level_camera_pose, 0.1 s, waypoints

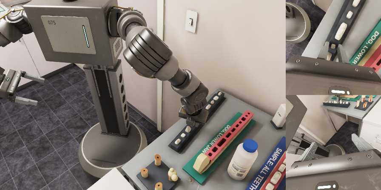R -450 512 624, 84 52 15, 8 15 -99, 110. L 191 716 603, 15 94 31, 89 1 -45, 28. Base. Camera 764, -3 66 75, 100 5 0
R387628406584552515508515401110 L548679401515594531589501455028 B500500500

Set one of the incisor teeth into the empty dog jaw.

L548680401516594530589499455028
